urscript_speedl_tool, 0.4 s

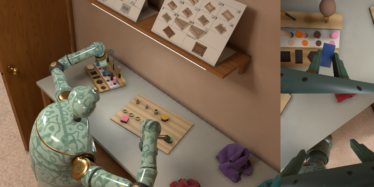R 100 1215 906, 0 100 0, 33 0 -94, 110. L -167 1282 1661, 25 97 7, 29 0 -96, 27. Base. Camera 1413, 3 66 75, 100 -5 0

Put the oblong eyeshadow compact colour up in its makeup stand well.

speedl(in_tool([0.000, 0.000, 0.000, 0.00, 0.00, 0.00]), a=5) # right
rq_move(0) # right
speedl(in_tool([-0.122, -0.181, 0.078, 0.10, 0.01, -0.34]), a=5) # left
rq_move(254) # left
set_base([0.000, 0.000, 0.000])
